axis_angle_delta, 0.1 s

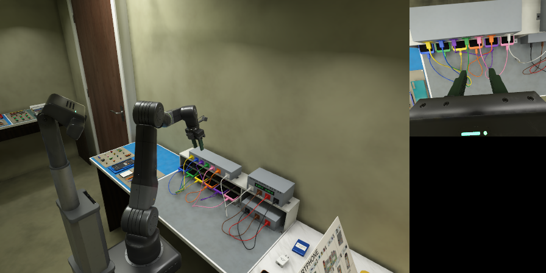R 576 189 335, 22 -8 -97, -2 -100 8, 44. Base. Camera -323 -737 1013, 65 63 -43, 70 -71 1

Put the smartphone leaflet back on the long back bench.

position: -2.7 -5.7 0.4; rotation: -0.92 0.39 -0.09 2.1; gripper: 4.6
base: 0.0 0.0 0.0
